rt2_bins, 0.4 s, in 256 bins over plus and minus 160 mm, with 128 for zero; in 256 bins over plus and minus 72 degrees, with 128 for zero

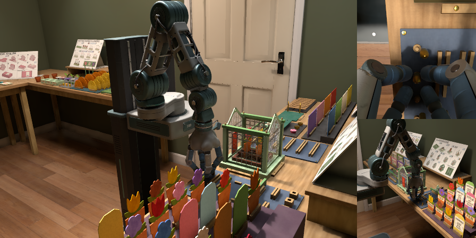R 354 -179 33, -1 4 -100, 71 -70 -3, 24, tips 0 -22 157, 21 0 157, 0 21 157, -21 0 157. Base. Camera 868 -980 552, -58 75 -32, 80 60 -4

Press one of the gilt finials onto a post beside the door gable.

0 128 128 122 128 128 128 217 128 128 128 128 128 128 128 128 128 128 128 128 128 128 128
